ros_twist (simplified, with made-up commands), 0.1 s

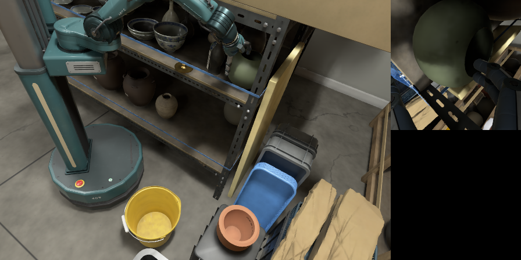R 663 -175 983, 60 35 -72, 63 35 70, 96, tips 0 -82 111, 10 28 124, -10 28 124. Camera 276 -913 1424, 22 65 -73, 97 -21 11

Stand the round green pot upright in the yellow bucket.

twist: {linear: {x: 0.062, y: 0.047, z: -0.056}, angular: {x: 0.02, y: 0.01, z: -0.02}}
gripper: {position: 0.095}
thumb: {thumb_x: 0.000, thumb_y: 0.000, thumb_z: 0.000}
index: {index_x: 0.000, index_y: 0.000, index_z: 0.000}
middle: {middle_x: 0.000, middle_y: 0.000, middle_z: 0.000}
